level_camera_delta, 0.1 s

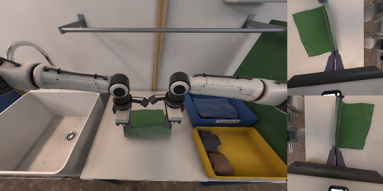R 117 453 240, 1 100 -4, 2 4 100, 5. L -77 455 232, 0 100 -3, -2 -3 -100, 5. Base. Head 0 45. Camera 1359, 0 71 71, 100 0 0

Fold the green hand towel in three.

R499493524496500500500 L499493523496500500501 B500500500 E501500
